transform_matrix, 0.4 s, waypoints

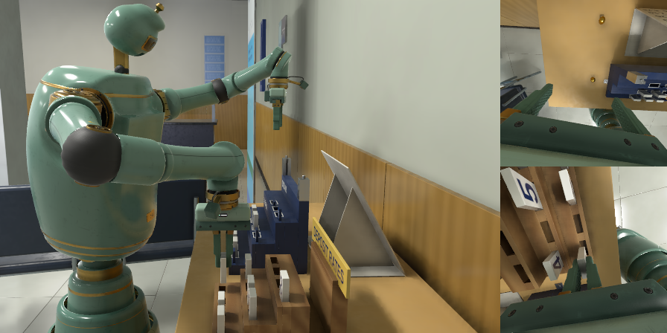R 409 -263 82, 0 0 -100, -98 -18 0, 11. L 477 351 323, 0 0 -100, 0 -100 0, 110. Base. Camera 580 -1152 441, -13 98 -17, 99 13 1
right matrix: 0.180 -0.984 0.005 0.409 -0.984 -0.180 0.000 -0.263 0.001 -0.005 -1.000 0.082; gripper: 0.011
left matrix: 1.000 0.001 -0.001 0.477 0.001 -1.000 0.001 0.351 -0.001 -0.001 -1.000 0.323; gripper: 0.110
base: 0.000 0.000 0.000

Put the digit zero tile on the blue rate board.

right matrix: 0.182 -0.983 0.002 0.439 -0.983 -0.182 -0.001 -0.141 0.002 -0.002 -1.000 0.176; gripper: 0.000
left matrix: 1.000 0.000 -0.001 0.477 0.000 -1.000 0.000 0.352 -0.001 0.000 -1.000 0.323
